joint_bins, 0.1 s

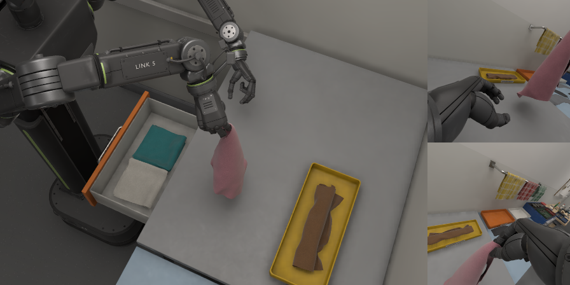R joints 137 4 -130 75 105 -77 117, 607 -46 1259, 20 15 -97, 58 -82 -1, 0, tips 13 32 106, 20 40 105, 6 42 106, -9 36 47, -18 35 43. L joints 63 67 -84 98 138 -19 1, 543 197 1010, -4 -85 -53, -100 5 0, 27, tips 12 -20 105, 20 -59 106, 5 -59 105, -8 -34 55, -18 -33 50. Torso joints 793. Base. Camera 806 -530 2172, -20 42 -88, 91 42 -1

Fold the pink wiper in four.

129 130 127 132 124 133 120 0 128 128 128 128 128 128 128 128 128 128 128 128 128 128 128 128 128 128 128 128 128 128 86 128 128 128 128 128 128 128 128 128 128 128 128 128 128 128 128 128 128 128
